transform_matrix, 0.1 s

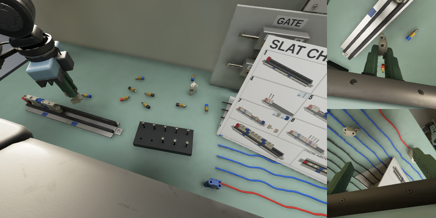R 337 -574 156, 1 1 -100, -86 51 0, 110. L 385 367 125, 1 -1 -100, 85 52 0, 13. Base. Head 17 54. Camera 189 22 435, 56 17 -81, 30 -95 0
right matrix: -0.511 -0.859 0.009 0.337 -0.859 0.511 0.010 -0.574 -0.013 -0.003 -1.000 0.156; gripper: 0.110
left matrix: -0.524 0.852 0.005 0.385 0.852 0.524 -0.007 0.367 -0.009 0.001 -1.000 0.125; gripper: 0.013
base: 0.000 0.000 0.000
head: 0.302 0.949

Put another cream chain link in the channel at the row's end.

right matrix: -0.511 -0.859 0.008 0.337 -0.859 0.511 0.009 -0.574 -0.012 -0.003 -1.000 0.156
left matrix: -0.440 0.898 -0.006 0.351 0.898 0.440 -0.001 0.401 0.002 -0.006 -1.000 0.118; gripper: 0.000
head: 0.301 0.947
